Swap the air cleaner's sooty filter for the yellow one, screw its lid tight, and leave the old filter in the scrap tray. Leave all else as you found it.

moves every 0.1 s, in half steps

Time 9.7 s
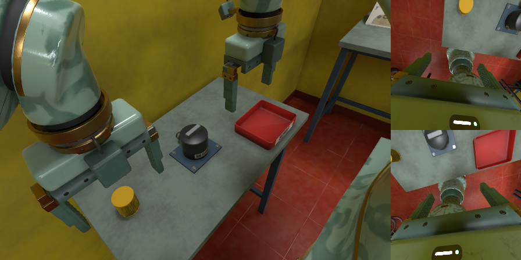C545 R521569344499600500573501568110e586521377 L468568291500600500573500568110e429531233

hold
R505500507500502500500 L504504509
R513500523500508500500 L508510527500502500500
R525498547500516500500 L516518554500504500500
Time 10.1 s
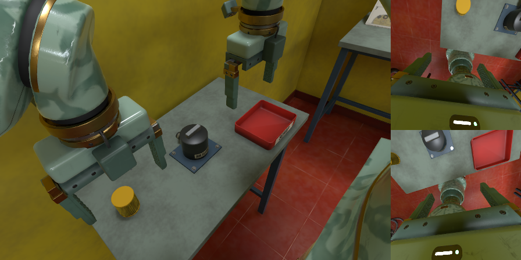C545 R523569348499600500576501565110e589522377 L470570296500600500574500567110e429532236

R535498574500522500500 L523526580500504500500
R542500586500526500500 L527532594500506500500
R543500589500528500500 L528534599502506501500
R543498589500530500500 L527534601502506501500
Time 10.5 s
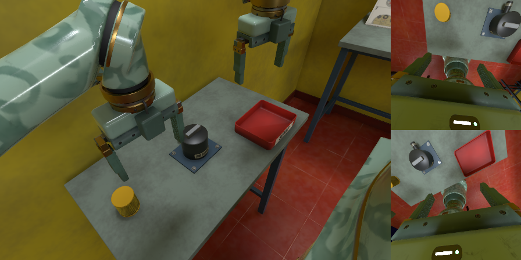C545 R532569367499600500588501548110e602525378 L476577316500600499577500564110e434533254

R544498587501530498500 L528536599502506501500
R537498574501524498500 L528536599502506501500
R525498550501516498500 L527534601502506501500
R513498527501508498500 L527534601504506502500e561524581
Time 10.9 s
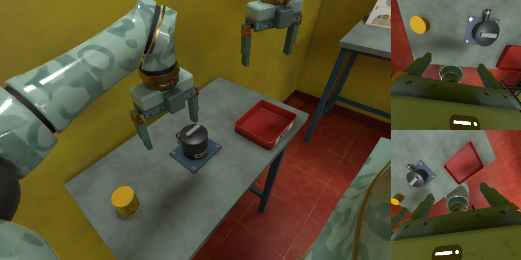C545 R539569382500600499594500533110e610528377 L482585339500600499580501560110e445536273

R504498509 L527534598504506500500
R502498501502502501500 L526538596503506499500
L525546593502506501500
L520546572504506502500
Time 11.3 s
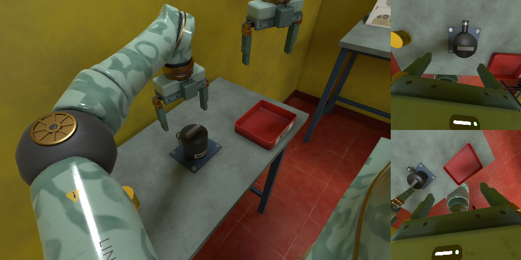C545 R540569382500600500595500532110e611528377 L488595359500600499582501557110e462542289

L510542537
L501530514
hold
hold
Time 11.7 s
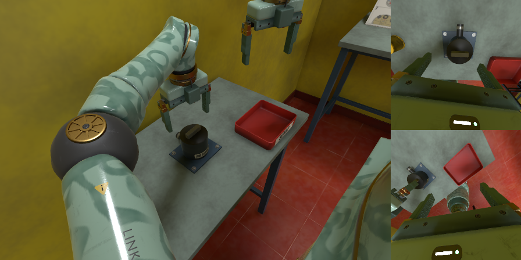C545 R540569382500600500595500532110e611528377 L488600362500600500583500556110e467546293

L501498498500500500500
hold
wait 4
R499498497 L501498498
hold
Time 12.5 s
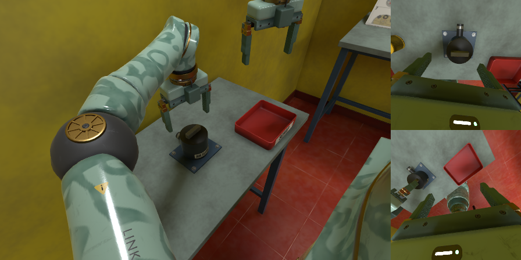C545 R540569382500600500595500532110e611528377 L489600362500600500583500556110e467546293

R501498498
hold
L501498498500500500491
L502506501
L504516502
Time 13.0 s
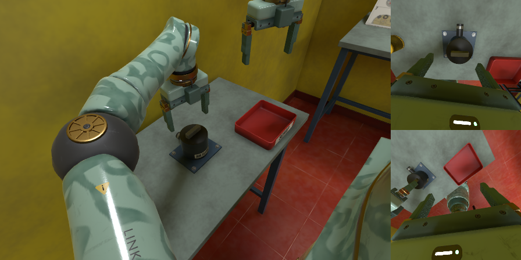C545 R540569382500600500595500532110e611528377 L489600362500600500583500556101e467546293

L507536504
L511558508
L511570508
L506570506
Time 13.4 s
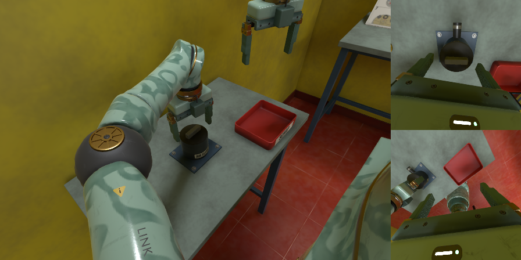C545 R540569382500600500595500532110e611528377 L491614364500600500583500556101e469553295

L502558501
L500538500
L501520498
hold
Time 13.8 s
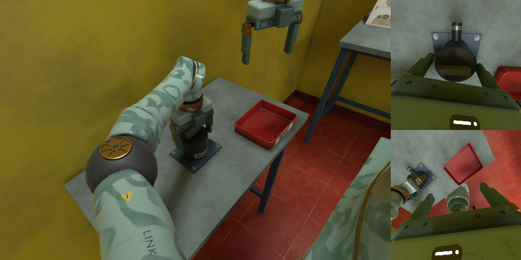C545 R540569382500600500595500532110e611528377 L491622364500600500583500556101e470559295

hold
L500498500500500500460
L500498500500500500460
L501500498500500500460
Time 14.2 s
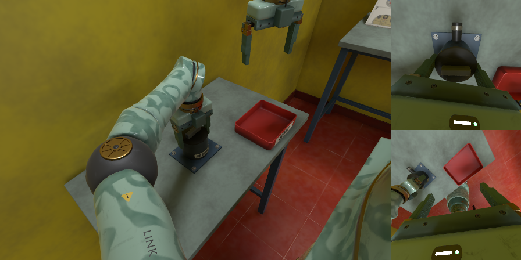C545 R540569382500600500595500532110e611528377 L491622364500600500583500556084e470559295

L501500498500500500490
L501500498500500500490
L501500498500484500490
L501498498500456500500e498512499
L501498498500426500500
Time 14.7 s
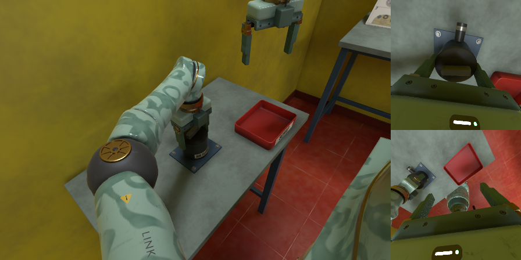C545 R540569382500600500595500532110e611528377 L491622364500600500574500567084e469560295

L501498498502404501500
L501498498502392501500
L501498498502392501500
L501498498503392499500
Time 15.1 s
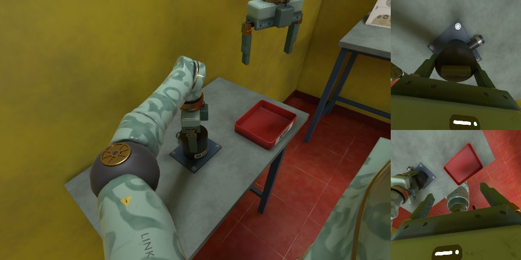C545 R540569382500600500595500532110e611528377 L491621364500600499495501600084e470562295

L501498498503394499500
L501498498502394501500e500518496
L501498498502394501500
L501498498504392502500
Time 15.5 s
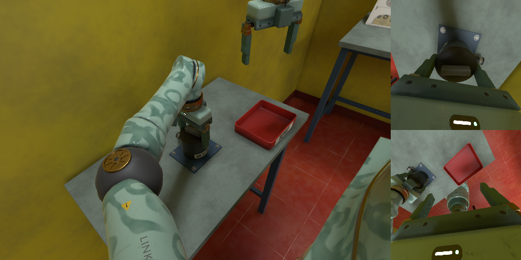C545 R540569382500600500595500532110e611528377 L491621364500600499423501564084e470565295

L501498498504392502500
L501498498504392502500
L501498498504392502500
L502498496503394504500e496498498
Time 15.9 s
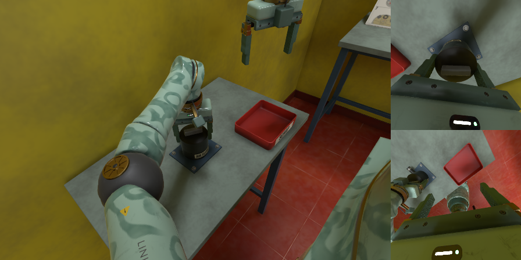C545 R540569382500600500595500532110e611528377 L491621365501600500401501487084e470567295

L502498496501394503500
L502498496501394503500e499496502
L502498496499392502500
L502498496499392502500e502498501
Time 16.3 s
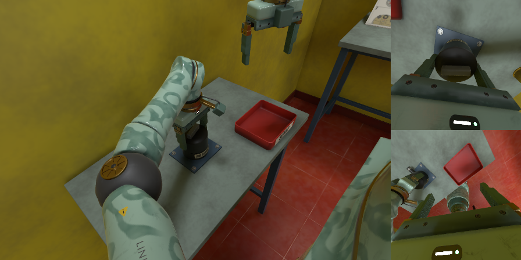C545 R540569382500600500595500532110e611528377 L491621364501600501443501418084e470567294

L502498496499392502500
L502498496499394502500e502498501
L502498496499394502500
L502498496500394500500e501498503
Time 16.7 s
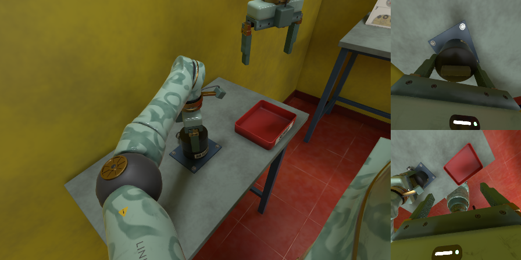C545 R540569382500600500595500532110e611528377 L490621364500600500521500402084e470567294

L504498497500392500500
L503498499500392500500e502496501
L503498499500394500500
L503498499500406500500
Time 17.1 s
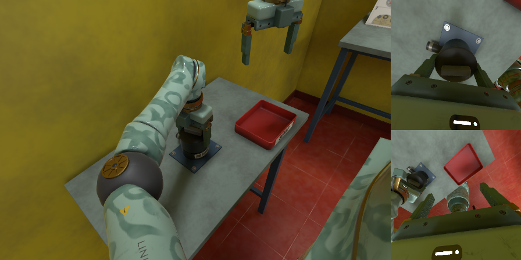C545 R540569382500600500595500532110e611528377 L491621364500600500580500440083e470567295

L503498499502430501500
L503498499502458501500
L503498499500482500500
hold
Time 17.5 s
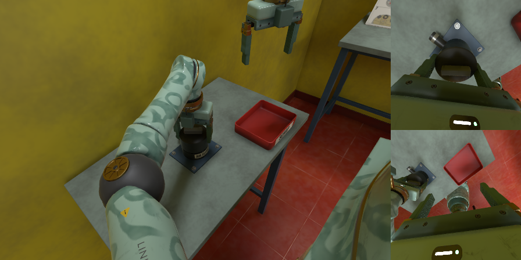C545 R540569382500600500595500532110e611528377 L491621364500600500596500473083e471568295

hold
L501498498502502501514
hold
hold
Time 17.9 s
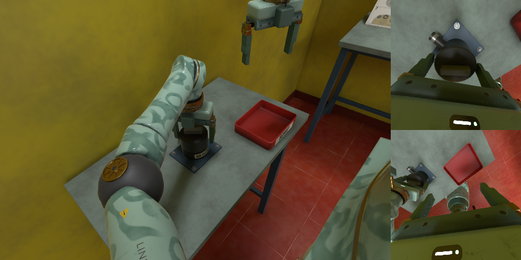C545 R540569382500600500595500532110e611528377 L491620364500600500596500472097e470568294

L500500500500500500500
L500500500500506500500
L501498498500528500500
L501498498500554500500
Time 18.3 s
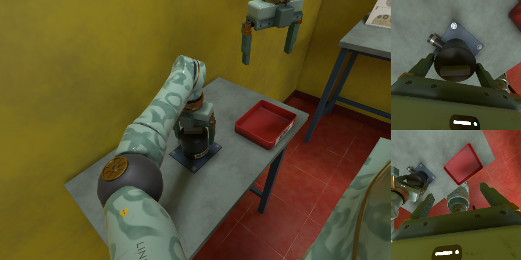C545 R540569382500600500595500532110e611528377 L491621364500600500591500458097e470568294

L500498500500576500500
L500498500500592500500
L500500500500598500500
L498498499500598500500
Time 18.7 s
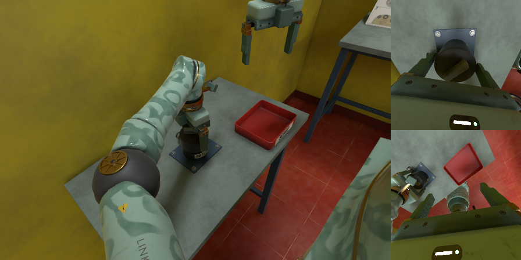C545 R540569382500600500595500532110e611528377 L491621364500600500542500409097e469565294

L498498499497600501500
L501500498499598502500
L503498499500598500500
L501498498498598499500
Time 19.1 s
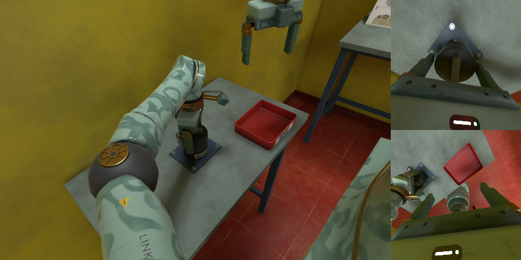C545 R540569382500600500595500532110e611528377 L491621364500600500476500403097e469562295

L500498500500598500500
L500498500500600500500
L501498498500600500500e500496500
L500498500500598500500
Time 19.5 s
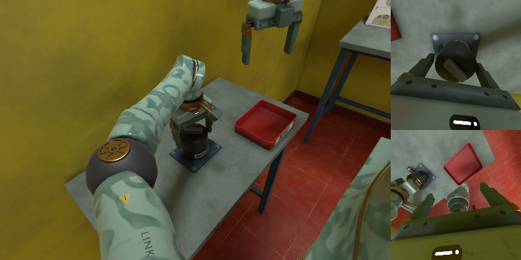C545 R540569382500600500595500532110e611528377 L491621364500600500411500454097e469560295

L500500500500598500500
L501500498500600500500
L501498498500598500500
L499498497497598501500
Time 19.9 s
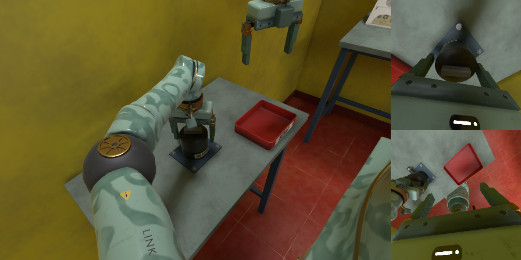C545 R540569382500600500595500532110e611528377 L491621364500600500404500529097e469558295

L500498500498598499500
L502498501500598500500
L500498500500600500500
L501498498500594500500
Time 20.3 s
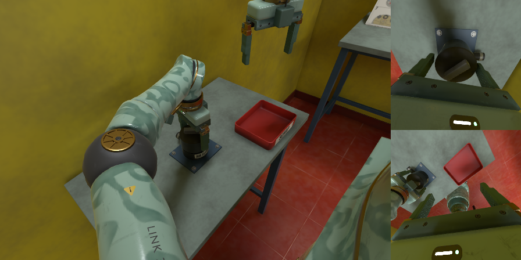C545 R540569382500600500595500532110e611528377 L491621364500600500451500587097e470555295

L501498498500574500500
L498500499500552500500
L500500500500528500500
hold
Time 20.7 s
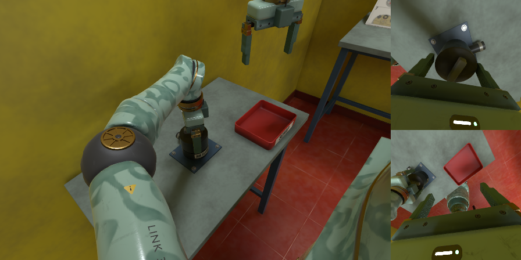C545 R540569382500600500595500532110e611528377 L491621364500600500482500598097e470554295

hold
L501498498500498500460
L501498498500498500460
L501498498500500500460
L501498498500500500490
L501498498500500500490
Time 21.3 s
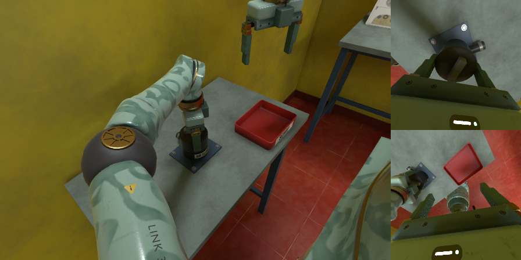C545 R540569382500600500595500532110e611528377 L491621364500600500482500598084e470554295

L501498498500484500490
L501498498500458500500
L501498498500434500500e496512498
L501498498500414500500
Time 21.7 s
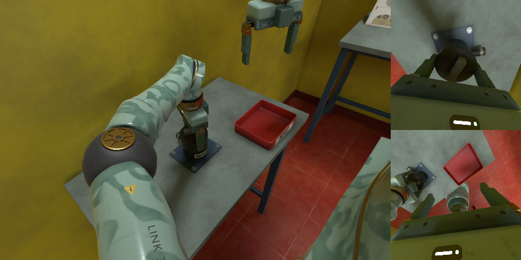C545 R540569382500600500595500532110e611528377 L491621364500600500454500589084e470556295

L501498498500402500500
L501498498500402500500
L501498498502402501500
L501498498502402501500
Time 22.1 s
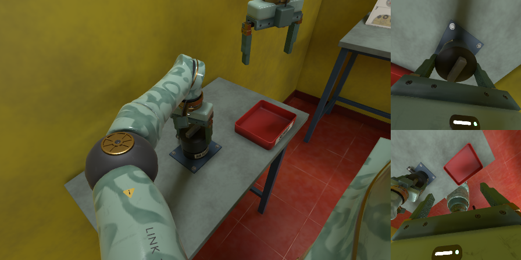C545 R540569382500600500595500532110e611528377 L491620364500600499406500534084e470557295

L501498498502400501500
L501498498502400501500
L501500498502400501500
L501500498502402501500
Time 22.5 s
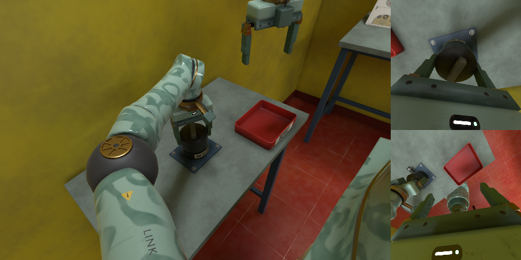C545 R540569382500600500595500532110e611528377 L491620364500600499409500459084e470559295

L501500498502400501500
L502500496502402501500e496516498
L502500496502402501500
L502498496502400501500
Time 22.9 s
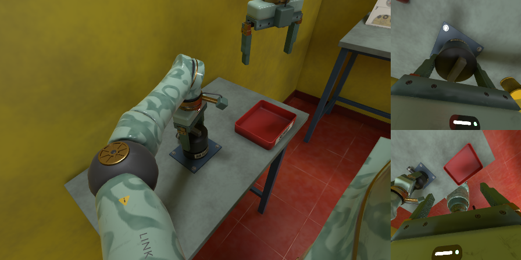C545 R540569382500600500595500532110e611528377 L491620364500600500463500407084e469561295

L501498498502400501500
L503498499502402501500
L503496499502402501500
L503496499502402501500
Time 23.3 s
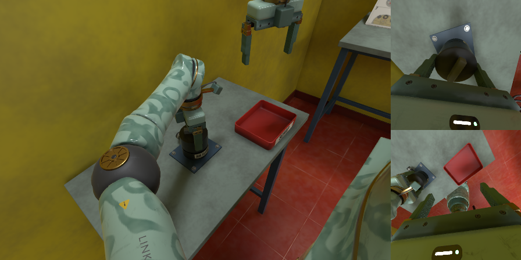C545 R540569382500600500595500532110e611528377 L491620364500600499538499407084e470563295

L503496499502402501500
L501494498502400501500e501518498
L501494498502414501500
L503494499502436501500
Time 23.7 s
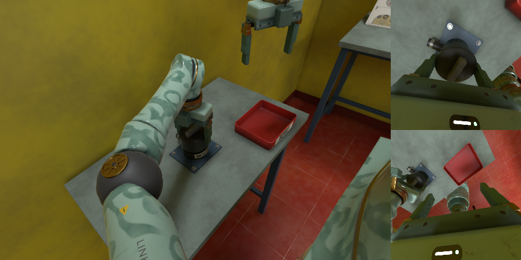C545 R540569382500600500595500532110e611528377 L491620364501600499590499456084e470567294

L501484498501462503500
L501468498502484501500
L500446500
L501428498
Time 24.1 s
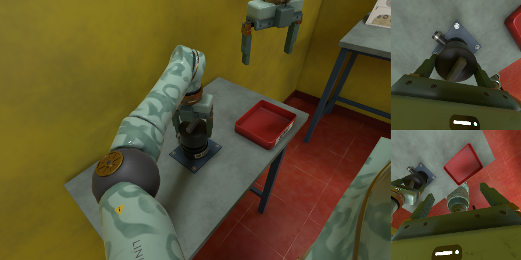C545 R540569382500600500595500532110e611528377 L491613364500600501596500473084e469563294

L493434478498508499500
L483458448498520499500
L474484422498528499500
L470506409498534499500
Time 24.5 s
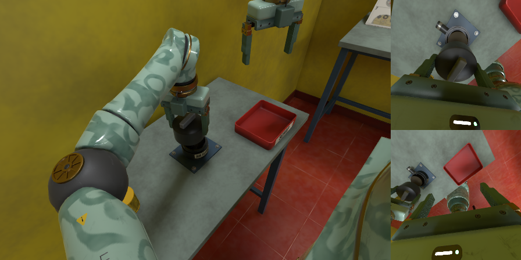C545 R540569382500600500595500532110e611528377 L487603354500600501592500460084e458558288

L471518402497536501500
L470524400497536501500
L472542412498532499500
L480568432496524498500
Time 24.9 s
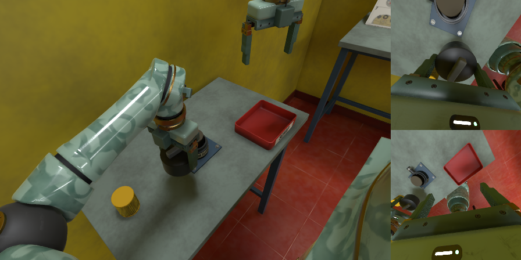C545 R540569382500600500595500532110e611528377 L481609334500600501578501438084e442563273

L488588459497516501500
L495596484
L500582496
L501552498
